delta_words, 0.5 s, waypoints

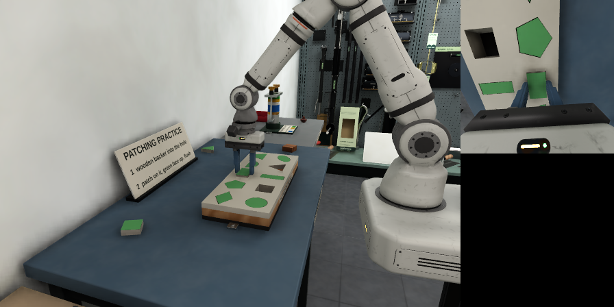R 39 360 920, 0 100 0, -94 0 34, 36. Base. Camera 420, 0 32 95, 100 1 0

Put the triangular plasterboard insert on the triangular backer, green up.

R left 1 up 8 away 4 cw 1 open 37 B500500500
